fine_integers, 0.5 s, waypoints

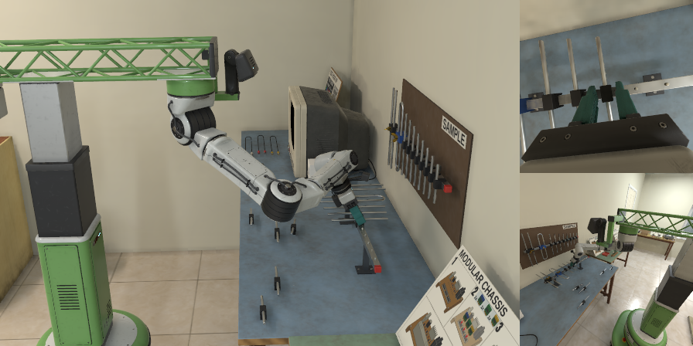R 861 80 128, 49 1 -87, 3 -100 0, 32. Base. Camera 540 -1680 978, -1 93 -36, 100 0 -2
86087,8039,12848,-30343,-512,-7932,3228,0,0,0

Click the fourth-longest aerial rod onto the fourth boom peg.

84662,8220,15863,-30343,-546,-8030,3825,26,10,-6
